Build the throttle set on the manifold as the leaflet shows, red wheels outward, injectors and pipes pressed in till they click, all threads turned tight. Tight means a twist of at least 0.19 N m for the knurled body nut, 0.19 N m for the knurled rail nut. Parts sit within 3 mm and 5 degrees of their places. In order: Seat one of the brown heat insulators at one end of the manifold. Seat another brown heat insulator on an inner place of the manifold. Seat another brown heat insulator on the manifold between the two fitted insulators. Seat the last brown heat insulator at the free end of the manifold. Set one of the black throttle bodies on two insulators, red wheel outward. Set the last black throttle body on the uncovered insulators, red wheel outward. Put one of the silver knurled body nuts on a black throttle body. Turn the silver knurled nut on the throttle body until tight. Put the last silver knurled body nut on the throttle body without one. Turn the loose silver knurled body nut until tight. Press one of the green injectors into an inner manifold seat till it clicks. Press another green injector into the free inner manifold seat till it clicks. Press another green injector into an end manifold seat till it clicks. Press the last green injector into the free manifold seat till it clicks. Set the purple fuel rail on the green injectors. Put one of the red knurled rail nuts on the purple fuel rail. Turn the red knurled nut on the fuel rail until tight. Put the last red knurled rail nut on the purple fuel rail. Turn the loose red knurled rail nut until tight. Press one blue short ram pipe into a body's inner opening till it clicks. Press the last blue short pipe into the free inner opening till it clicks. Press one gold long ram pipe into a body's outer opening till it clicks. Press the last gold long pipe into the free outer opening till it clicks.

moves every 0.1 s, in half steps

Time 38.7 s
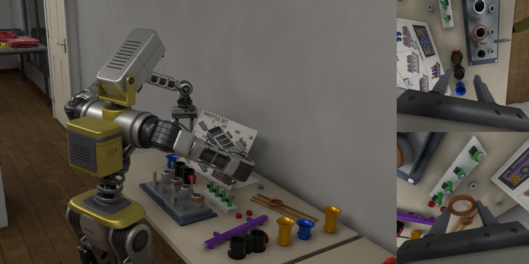C519 R537706689531595503509494599061e542660617 L489676739499600494402498480052e421598728

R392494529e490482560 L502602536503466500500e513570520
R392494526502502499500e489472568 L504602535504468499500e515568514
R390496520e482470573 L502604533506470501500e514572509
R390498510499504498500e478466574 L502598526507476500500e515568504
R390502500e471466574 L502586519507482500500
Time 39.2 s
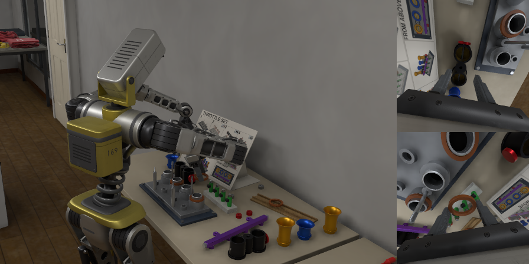C519 R507705694533594503511493599061e537653636 L489703747500600498411499455052e425618732

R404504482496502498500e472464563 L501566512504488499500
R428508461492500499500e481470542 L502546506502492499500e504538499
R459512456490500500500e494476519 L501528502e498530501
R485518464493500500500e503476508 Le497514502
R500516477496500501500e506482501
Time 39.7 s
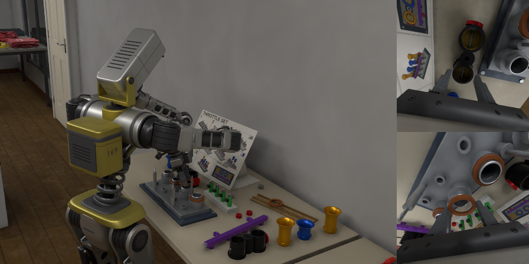C519 R494709685535594497511499599061e534645646 L490712748500600499413500450052e427627731

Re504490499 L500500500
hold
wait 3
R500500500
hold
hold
